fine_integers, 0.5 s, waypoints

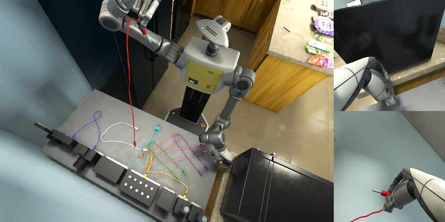R 456 -200 919, 68 -16 -72, 66 56 50, 0, tips 18 40 122, 19 63 123, 7 49 67, -11 47 59. L 519 327 165, 37 0 -93, 1 -100 0, 10, tips 17 -32 122, 18 -70 124, 7 -47 80, -11 -43 71. Base. Camera 839 45 1229, -45 -16 -88, -41 91 4
45611,-20014,91883,11841,20732,2706,0,1798,4016,12183,1870,6277,12344,679,4884,6689,-1105,4729,5927,51861,32679,16463,-30848,-83,-5941,989,1667,-3229,12214,1780,-7011,12382,679,-4666,7989,-1061,-4320,7130,0,0,0

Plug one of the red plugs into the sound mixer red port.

45653,-20478,91826,11862,20736,2733,0,1928,5945,11280,2290,4526,11378,679,4884,6789,-1105,4629,6027,51874,32416,16541,-30844,-76,-5943,970,1686,-3294,12208,1742,-6980,12355,673,-4671,8004,-1117,-4314,7075,289,1298,-463
